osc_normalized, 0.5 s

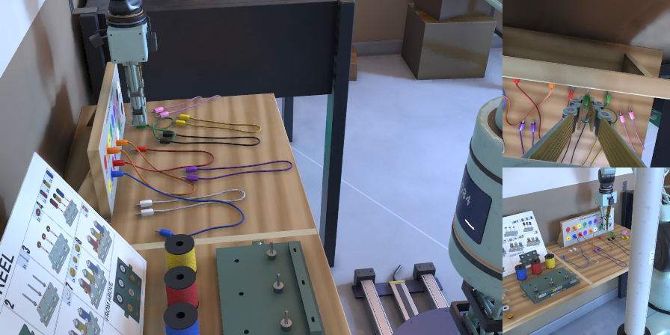R 825 -394 77, 1 -1 -100, 2 -100 1, 11. Base. Camera 649 901 766, -6 -83 -56, -100 9 -2

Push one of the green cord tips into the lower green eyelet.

[0.129, 0.021, -0.008, 0.000, 0.000, 0.000, 0.93, 0.000, 0.000, 0.000]
